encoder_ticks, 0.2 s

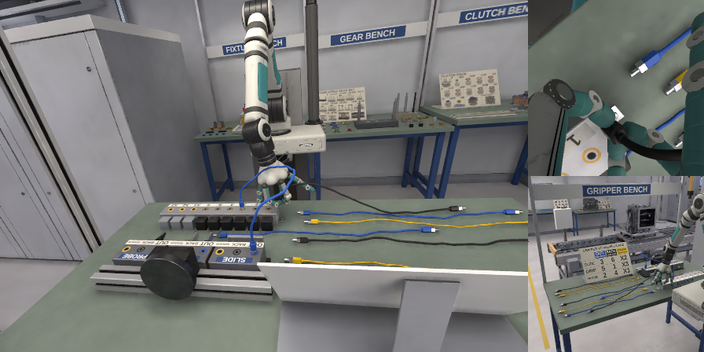R joints 4 18 131 26 34 -23, 453 36 57, 1 24 -97, 100 -6 0, 12, tips 0 -15 131, 100 -32 140, 8 10 131, -8 12 133, -91 -29 145. Torso joints 659. Base. Camera 1152 87 473, -90 -14 -41, -10 99 -11
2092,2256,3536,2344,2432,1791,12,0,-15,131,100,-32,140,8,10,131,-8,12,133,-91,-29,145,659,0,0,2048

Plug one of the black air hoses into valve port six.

2090,2253,3536,2340,2434,1795,1,0,-5,122,100,-33,139,7,5,129,-7,-1,124,-91,-29,145,659,0,0,2048
